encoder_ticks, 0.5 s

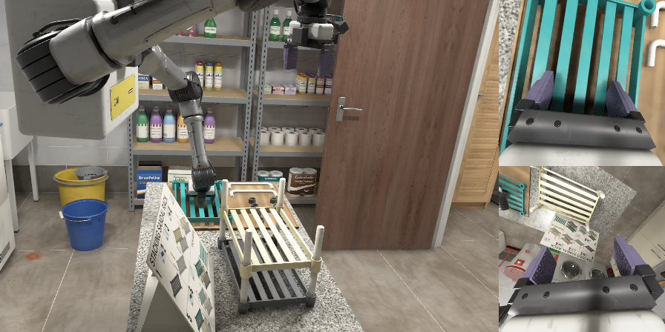R joints 119 3 -104 78 -59 84 26, 511 76 1436, 1 2 -100, 69 -72 -1, 94. L joints 38 63 -113 85 29 -66 -11, 217 588 848, -11 67 -73, 99 16 0, 84. Torso joints 745. Base. Camera 364 -1010 1567, 2 94 -34, 100 0 7
3402,2084,866,2934,1376,3005,2343,94,2483,2760,765,3011,2378,1301,1923,84,745,0,0,2048

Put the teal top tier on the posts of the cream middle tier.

3402,2084,866,2934,1376,3005,2343,94,2582,2901,810,3225,2404,1172,1837,74,745,0,0,2048
